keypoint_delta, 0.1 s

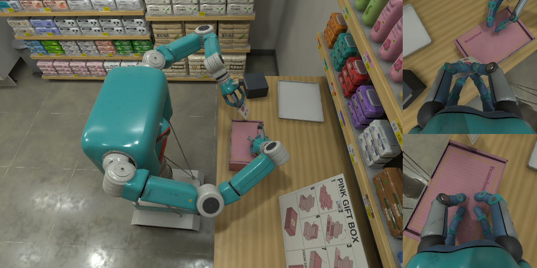R 192 930 549, -18 73 66, 82 48 -31, 25, tips 0 -18 123, 19 0 124, 0 20 124, -21 0 124. L 129 856 705, 50 76 -42, -4 -46 -89, 7, tips 0 10 122, 7 0 119, 0 -10 123, -7 0 119. Base. Camera 1891, -4 84 54, 100 5 0

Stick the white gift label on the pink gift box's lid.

R501495498507505497492497502t500504500i495500500m500495500r507500500 L501502494503499502502495493t500500499i498500498m500500500r502500499
